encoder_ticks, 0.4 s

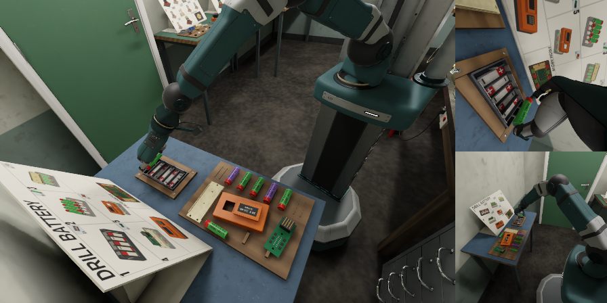R joints 23 51 79 7 -51, 710 -299 57, 5 -53 -84, 96 26 -11, 41, tips 16 8 125, 15 82 125, 6 45 63. Torso joints 636. Base. Camera 793 204 522, -42 -55 -72, -73 67 -8
2314,2628,2950,2133,1465,41,16,8,125,15,82,125,6,45,63,636,0,0,2048

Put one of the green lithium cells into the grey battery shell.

2314,2639,2942,2134,1464,25,17,25,123,16,67,123,6,45,63,636,0,0,2048
